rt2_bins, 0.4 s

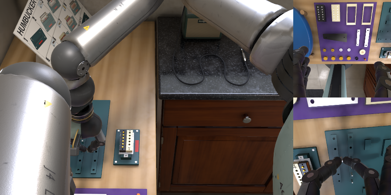R 517 -278 60, 5 0 -100, 99 9 5, 1, tips 0 -10 145, 23 91 138, 0 9 147, -23 94 136. L 485 -27 256, 0 0 -100, 0 -100 0, 126, tips 0 76 145, 23 -74 147, 0 -74 147, -23 -74 147. Base. Camera 311 150 769, 7 -66 -75, -100 -10 0

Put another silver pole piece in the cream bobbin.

0 81 109 131 128 128 128 255 128 128 128 128 128 128 128 128 128 128 129 127 128 128 128 128 128 128 0 128 128 128 128 128 128 128 128 128 128 128 128 128 128 128
